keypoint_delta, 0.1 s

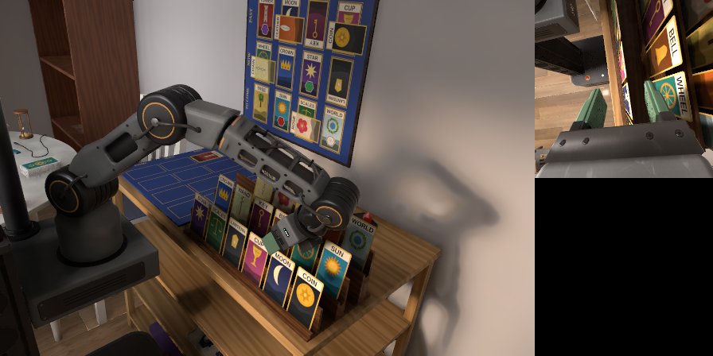R 61 468 676, -42 77 48, 75 0 66, 60. Base. Camera 635, 3 44 90, 100 -6 0

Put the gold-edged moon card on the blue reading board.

R500524500529499526469500473 B500500500
